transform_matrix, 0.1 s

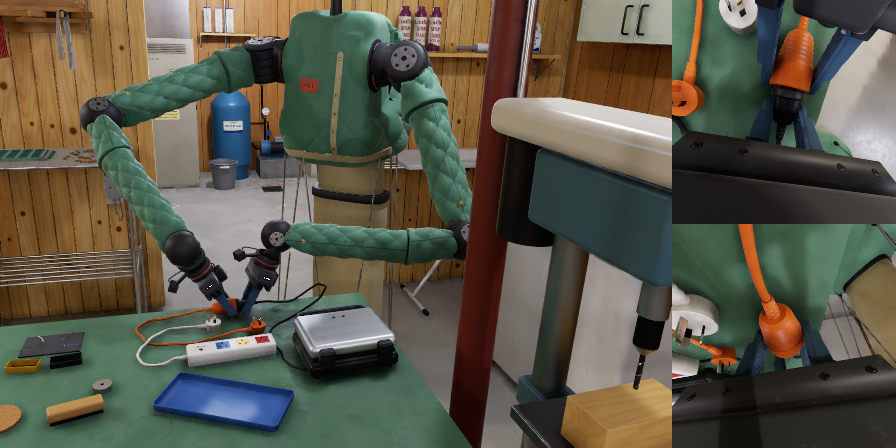R 623 -57 22, -36 41 -84, -76 -66 0, 44. L 595 -27 20, 29 -32 -90, -74 -67 0, 26. Camera 1806 696 727, -88 -34 -32, -37 93 3
right matrix: 0.550 -0.755 -0.356 0.623 -0.637 -0.655 0.406 -0.057 -0.540 0.003 -0.842 0.022; gripper: 0.044
left matrix: 0.606 -0.741 0.288 0.595 -0.670 -0.671 -0.318 -0.027 0.429 0.000 -0.903 0.020; gripper: 0.026

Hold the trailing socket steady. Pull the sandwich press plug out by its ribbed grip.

right matrix: 0.546 -0.765 -0.341 0.629 -0.648 -0.644 0.406 -0.060 -0.530 -0.001 -0.848 0.023; gripper: 0.034
left matrix: 0.598 -0.753 0.274 0.592 -0.682 -0.657 -0.319 -0.025 0.421 0.004 -0.907 0.020; gripper: 0.000
